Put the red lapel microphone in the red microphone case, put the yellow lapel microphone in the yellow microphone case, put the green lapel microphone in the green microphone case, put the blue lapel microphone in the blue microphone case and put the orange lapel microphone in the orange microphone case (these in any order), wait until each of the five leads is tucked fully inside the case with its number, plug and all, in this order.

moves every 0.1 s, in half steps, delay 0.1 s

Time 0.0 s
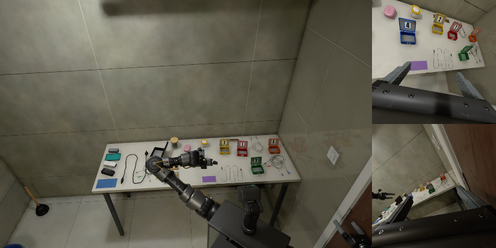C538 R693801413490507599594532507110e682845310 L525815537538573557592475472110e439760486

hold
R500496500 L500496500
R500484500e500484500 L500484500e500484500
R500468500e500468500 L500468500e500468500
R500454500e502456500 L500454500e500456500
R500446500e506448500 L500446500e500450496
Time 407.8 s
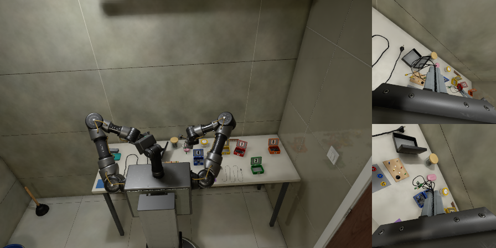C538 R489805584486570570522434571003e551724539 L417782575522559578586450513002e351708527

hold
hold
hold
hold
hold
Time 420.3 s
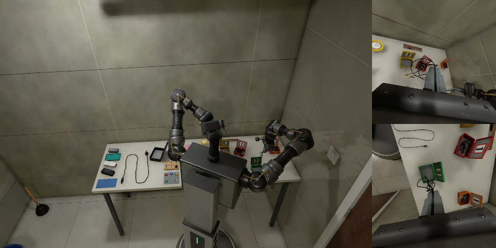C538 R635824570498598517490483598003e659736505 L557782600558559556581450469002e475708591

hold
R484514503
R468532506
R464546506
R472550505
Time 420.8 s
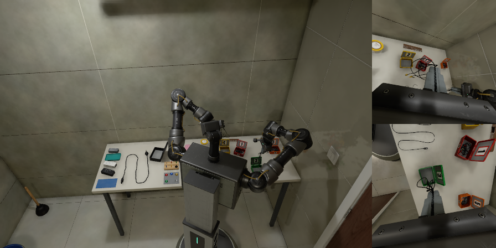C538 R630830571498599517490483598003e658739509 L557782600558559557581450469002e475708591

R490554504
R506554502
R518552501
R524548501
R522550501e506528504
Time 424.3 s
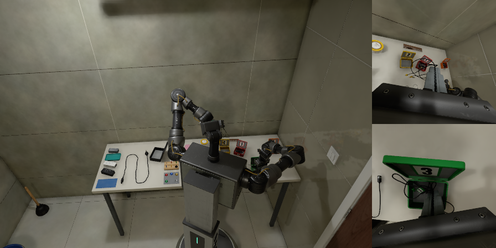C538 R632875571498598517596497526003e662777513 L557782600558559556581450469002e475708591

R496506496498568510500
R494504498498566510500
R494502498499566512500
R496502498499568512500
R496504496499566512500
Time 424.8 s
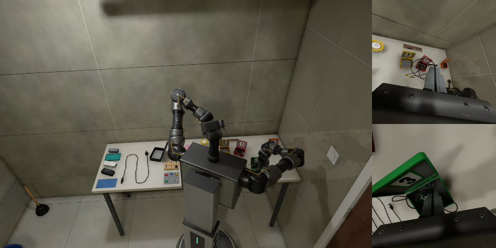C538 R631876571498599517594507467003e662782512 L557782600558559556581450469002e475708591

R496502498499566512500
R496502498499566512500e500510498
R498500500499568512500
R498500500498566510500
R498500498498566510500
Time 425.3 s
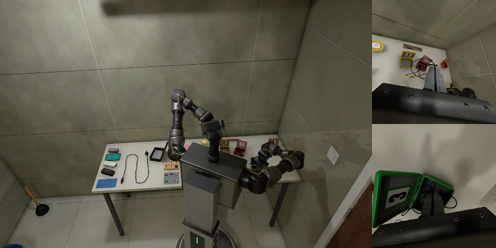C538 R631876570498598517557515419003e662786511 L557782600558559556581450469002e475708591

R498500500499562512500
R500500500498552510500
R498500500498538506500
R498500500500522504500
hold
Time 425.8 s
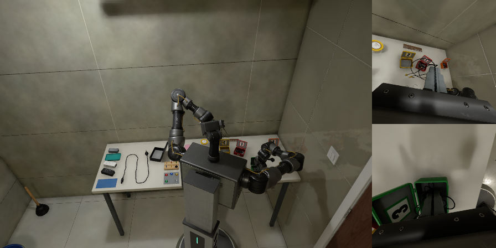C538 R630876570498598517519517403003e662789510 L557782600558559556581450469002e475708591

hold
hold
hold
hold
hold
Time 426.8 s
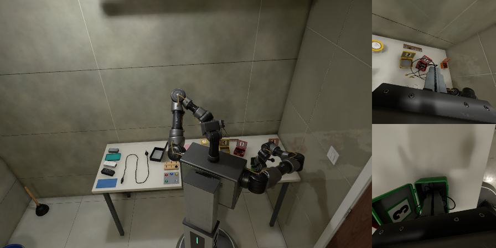C538 R630876570498598517518517403003e662789510 L557782600558559556581450469002e475708591

hold
hold
R500500500500518502500
R498500500498536506500
R498500500498554508500
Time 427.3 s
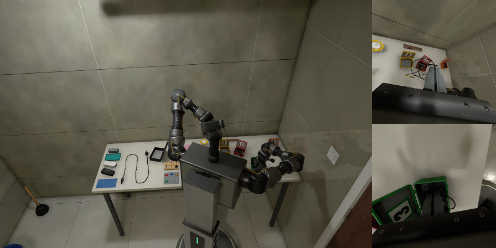C538 R630876570498598517506517402003e662790510 L557782600558559556581450469002e475708591

R498500500498564510500e498508500
R498500500499570512500
R496500500499570512500
R498500500499570512500
R498500500499570512500e498510498
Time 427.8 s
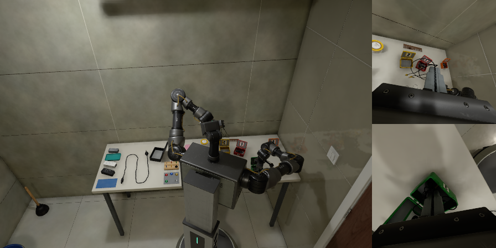C538 R629876570499599517447514416003e661793510 L557782600558559556581450469002e475708591

R500500500499570512500e500492502
R498500502501570512500
R498500500501570512500
R500502498499572512500e500506498
R500500500499572514500e500486506
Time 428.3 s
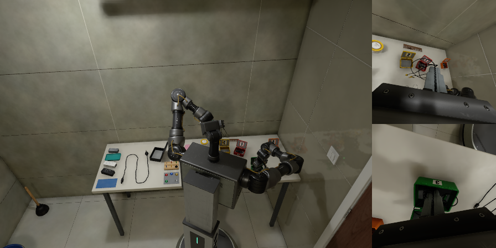C538 R629876570499598517406505465003e661793510 L557782600558559556581450469002e475708591

R500498502499570514500
R500498500499568512500
R500502500499568512500
R500502500498556510500
R500500500500542508500
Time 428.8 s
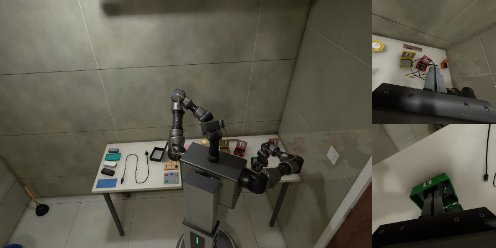C538 R629876571499599517403494524003e661794510 L557782600558559556581450469002e475708591

R498500500500524504500
hold
hold
hold
hold
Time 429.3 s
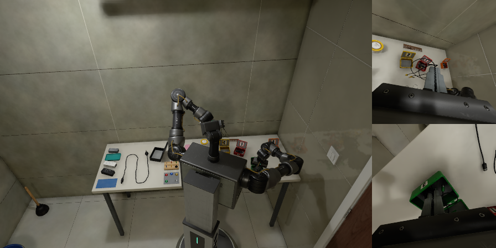C538 R629876571499598517406493534003e661795509 L557782600558559557581450469002e475708591

hold
hold
hold
hold
hold
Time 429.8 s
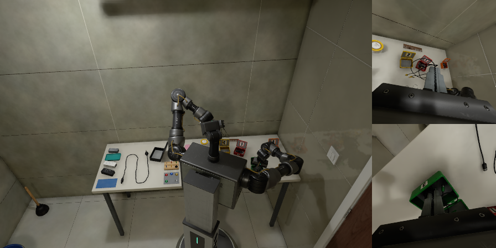C538 R629876571499598517406493534003e661795509 L557782600558559556581450469002e475708591

hold
hold
hold
hold
hold
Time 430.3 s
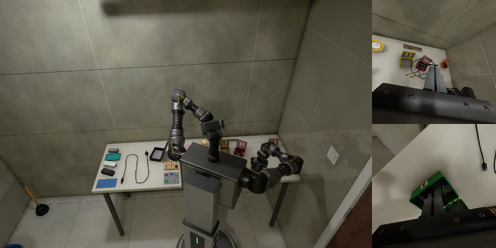C538 R629876571499598517406493534003e661795509 L557782600558559556581450469002e475708591

hold
hold
hold
hold
hold
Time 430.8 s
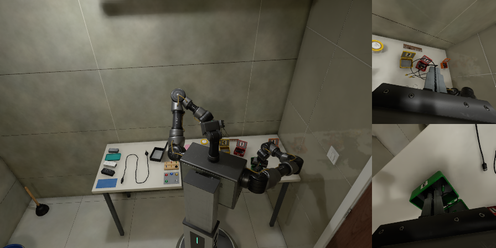C538 R629876571499598517406493534003e661795509 L557782600558559556581450469002e475708591

hold
hold
R500500498500488498490
R498500496500474496500
R498500494500462494500
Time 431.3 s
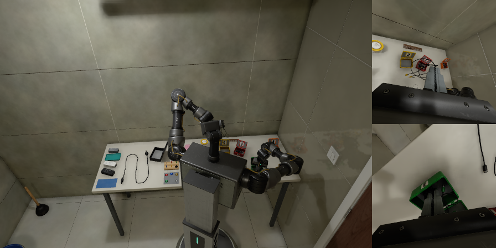C538 R629876571499599517404494526002e661795509 L557782600558559557581450469002e475708591

R496500494502454492500e502488502
R496500492502450490500
R496500492502452490500
R498500494500460494500
R498498496500470496514
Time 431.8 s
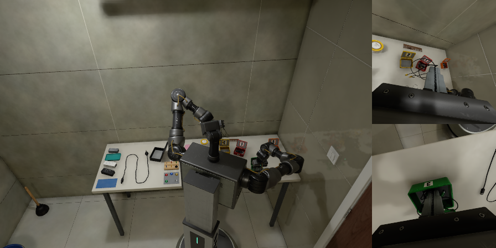C538 R628876569499598517401501485002e662792509 L557782600558559557581450469002e475708591

R500500498500484498500
R500500500
hold
R498498500500498498500
R500488500500484496500
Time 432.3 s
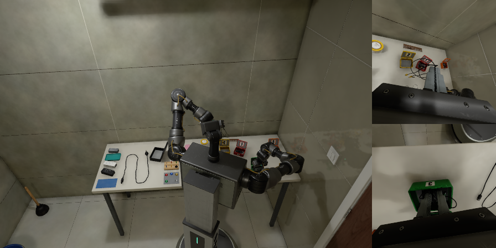C538 R628876569499599517403503477016e662792509 L557782600558559556581450469002e475708591

R500476500500468494500
R500468500502458494500
R500464502502454492500
R498462506502452492500e501456512
R493460512500452492500e495438522
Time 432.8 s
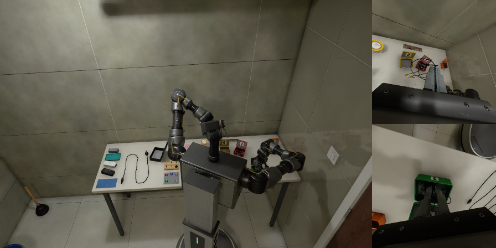C538 R628868569499598518417509444016e663785511 L557782600558559557581450469002e475708591

R491462516500456492500
R491466514500462494500
R494480508500478496500
hold
hold
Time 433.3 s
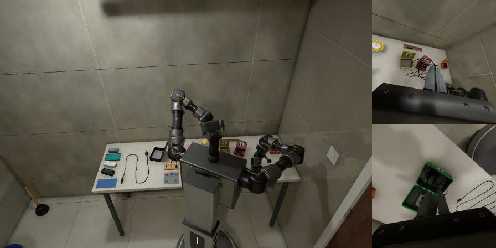C538 R626862572499599517435512425016e661777514 L557782600558559556581450469002e475708591

R500500500500500500500
hold
hold
R496502500502484498493
R494504498502466494500
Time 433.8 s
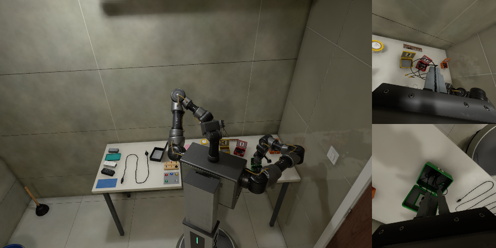C538 R626862572499598517439513422016e661777514 L557782600558559556581450469002e475708591

R492506496502450492500
R490508497502440490500
R488508497501436488500
R488508497501436488500e494488508
R490512497502442490500
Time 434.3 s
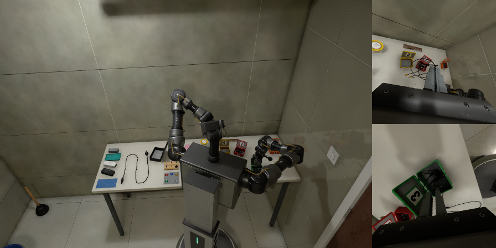C538 R623864571499598518487517402009e660776515 L557782600558559557581450469002e475708591

R492520496502452492500
R494528498500472496500
R498532500
R500534500
R500532498
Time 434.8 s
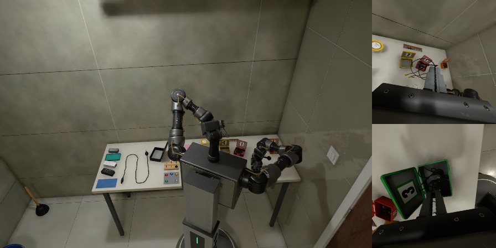C538 R622871571498598517510517402009e659779516 L557782600558559556581450469002e475708591

R500530500
R500524500
R500516500
R500502500
R500480500
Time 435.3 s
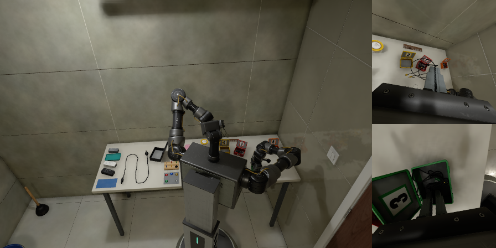C538 R622876571498598517510517402009e659783517 L557782600558559556581450469002e475708591

R500460500500502500497
R502450500500510502500
R502456500500522504500
R506472504500542508500
R508488506499560512507e502496498
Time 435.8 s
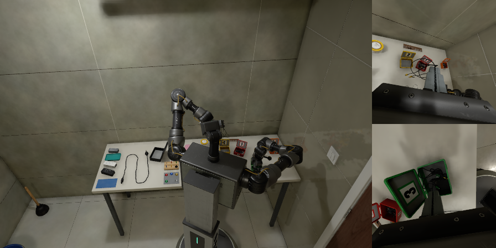C538 R623866571498598518493518402001e660777515 L557782600558559557581450469002e475708591

R510498505497568512500
R510498505499570512500
R508498504499570512500
R510498503499570512500
R510496505499570512500
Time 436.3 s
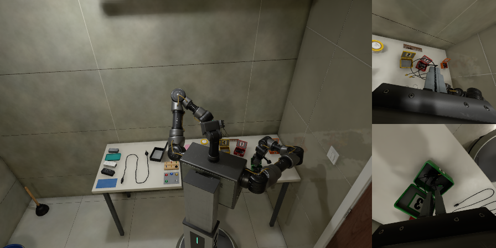C538 R625866573498598518435512425007e661780514 L557782600558559556581450469002e475708591

R510498503499568512500
R510498503499570514500
R510498505499568512500e504504494
R508504504498560510500
R506508504498550508500
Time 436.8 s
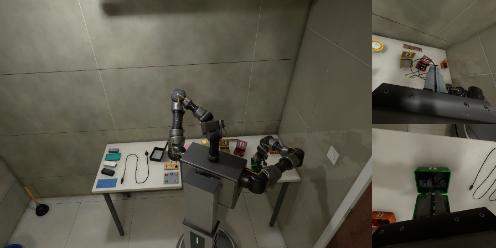C538 R628865574498598518403503476007e661782513 L557782600558559557581450469002e475708591

R504508502498532506500
hold
hold
hold
R500514500
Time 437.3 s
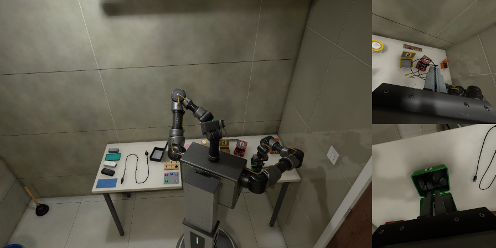C538 R629866574498598517400500490007e661784513 L557782600558559557581450469002e475708591

R500530500
R500536498
R500534500
R500530500502500500500
R500528498
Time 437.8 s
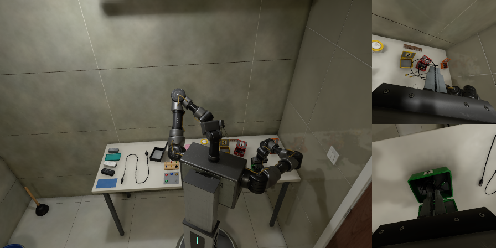C538 R628875574498598517401500490007e660789513 L557782600558559556581450469002e475708591

R500516498
R500504500
R500480500500500500497
R500462500
R504450500
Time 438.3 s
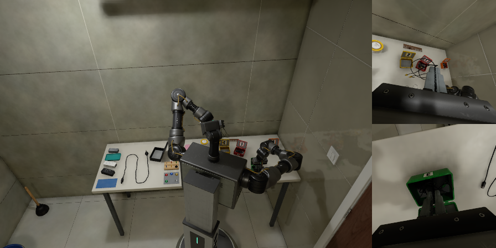C538 R629873574498598518400500490005e660788513 L557782600558559556581450469002e475708591

R510450502500500500503e508464500
R526470503e510474494
R536494502e509488490
R526518501
R510530502
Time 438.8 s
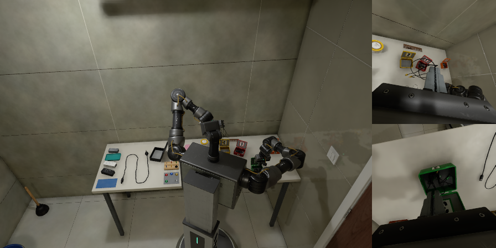C538 R634868574498598518400500490006e663784511 L557782600558559557581450469002e475708591

R500534500
R500532500
R500530500
R500526500
R500516500
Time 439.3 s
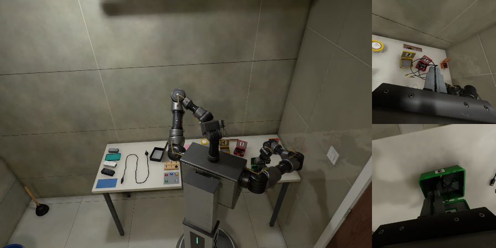C538 R635876574498598518400500490006e661789511 L557782600558559556581450469002e475708591

R500502500
R498484500
R498468500
R500460500
R498458498
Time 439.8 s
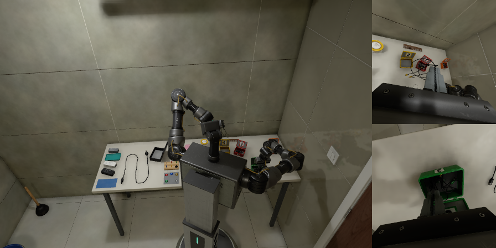C538 R634871575498598518400500490006e662786511 L557782600558559557581450469002e475708591

R490458497
R478458495
R472468493e497468512
R474476493e497462512
R484486495
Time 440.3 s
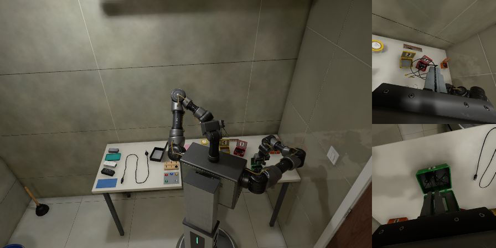C538 R629862573498598518400500490006e662779512 L557782600558559556581450469002e475708591

hold
hold
hold
R500516504498500500500 Le508494504
R498532508
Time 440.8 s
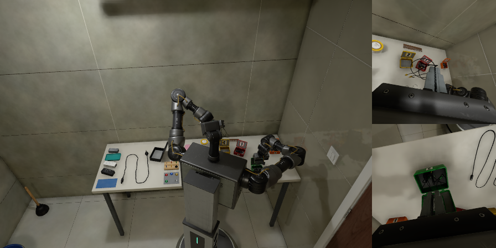C538 R629863573498598517400500490006e662778513 L557782600558559557581450469002e476708591

R501538512496500498500
R502536510
R500518506
R500506500500500500500
hold
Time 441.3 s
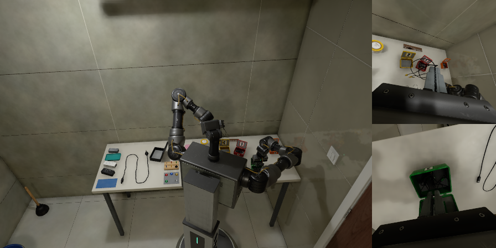C538 R629869575499599515401500490006e659782516 L557782601558559556581450469002e476707591

hold
R500500500
R500502500
R500506500
R500510498
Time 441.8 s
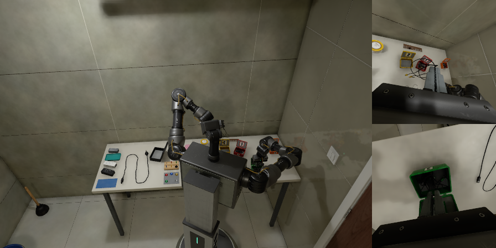C538 R629870575499599515400500490006e659782516 L557782600558559556581450469002e476707591

R498512498
R498512500
R500510502
R500512500
R500500498
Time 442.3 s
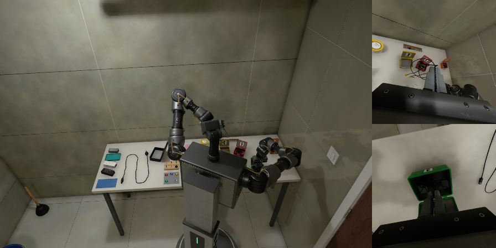C538 R629872575499599516400500490006e659784516 L557782600558559557581450469002e476707591

hold
hold
R500500500
hold
hold
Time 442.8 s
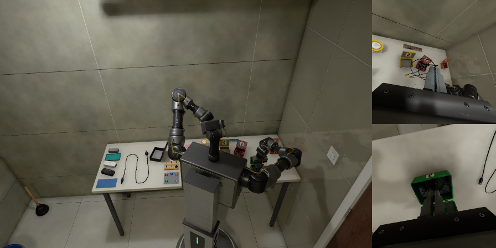C538 R629872575499599515401500490006e659784516 L557782600558559556581450469002e476707591

hold
hold
hold
R498500506498500500527
R499502512
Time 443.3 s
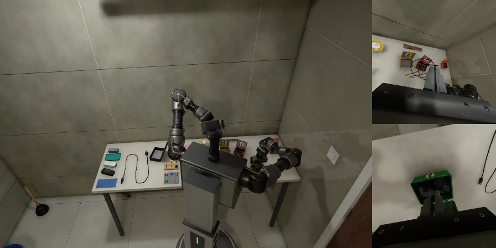C538 R629872576499599515400500490006e658784516 L557782600558559557581450469002e476707591

R499506514498500500500
R499510512
R498514508
R500516502
hold
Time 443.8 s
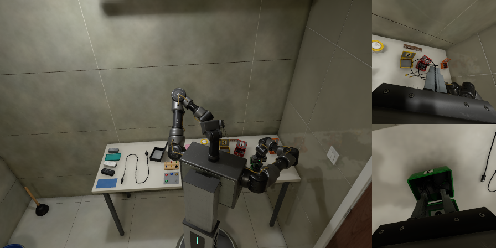C538 R628875578499599514400500490033e656785519 L557782600558559556581450469002e476707591

hold
hold
R500500500500500500474
hold
hold
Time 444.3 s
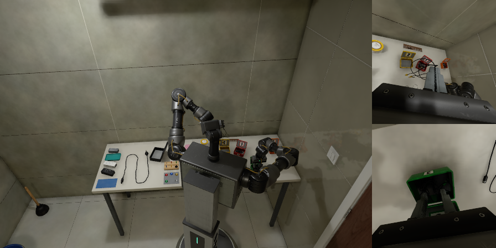C538 R629875578499599514400500490022e656786518 L557782600558559556581450469002e476707591

hold
hold
R498500500500500500497
hold
R500500500500500500506
